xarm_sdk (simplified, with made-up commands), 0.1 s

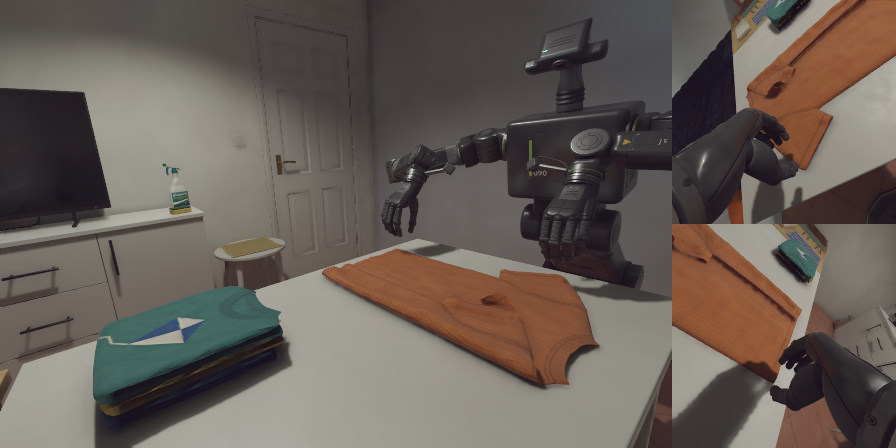R 488 -233 66, -1 0 -100, 100 0 -1, 36, tips 15 22 124, 21 72 125, 4 72 125, -13 72 121, -27 74 109. L 418 120 68, -4 0 -100, -100 0 4, 36, tips 15 -22 125, 21 -72 125, 4 -72 125, -13 -72 122, -28 -75 109. Base. Camera 1131 346 293, -56 -80 -22, -81 58 -7
right.set_servo_cartesian([488.0, -233.5, 66.5, -179.6, 0.2, 90.0])
right.set_gripper_position(316)
right.move_thumb(15.1, 21.5, 124.1)
right.move_index(20.9, 72.1, 125.1)
right.move_middle(4.0, 72.4, 125.5)
right.move_ring(-12.6, 72.3, 121.4)
right.move_little(-27.4, 74.4, 109.0)
left.set_servo_cartesian([418.4, 119.5, 67.7, 177.8, 0.3, -89.8])
left.set_gripper_position(316)
left.move_thumb(15.3, -21.5, 124.7)
left.move_index(20.7, -72.1, 125.3)
left.move_middle(4.0, -72.2, 125.4)
left.move_ring(-12.8, -72.1, 122.0)
left.move_little(-27.8, -74.6, 109.2)
base.move(0.0, 0.0, 0.0)

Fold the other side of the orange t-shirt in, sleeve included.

right.set_servo_cartesian([507.2, -234.5, 53.9, -179.7, 0.1, 89.9])
right.set_gripper_position(315)
right.move_thumb(15.1, 21.0, 124.9)
right.move_index(20.9, 71.9, 125.0)
right.move_ring(-12.6, 72.4, 121.4)
right.move_little(-27.7, 74.9, 109.4)
left.set_servo_cartesian([424.0, 121.1, 54.2, 179.0, -0.1, -94.6])
left.set_gripper_position(314)
left.move_thumb(15.3, -21.6, 124.7)
left.move_index(20.6, -72.0, 125.2)
left.move_middle(4.0, -72.1, 125.4)
left.move_ring(-12.8, -72.2, 122.0)
left.move_little(-27.7, -74.7, 109.1)
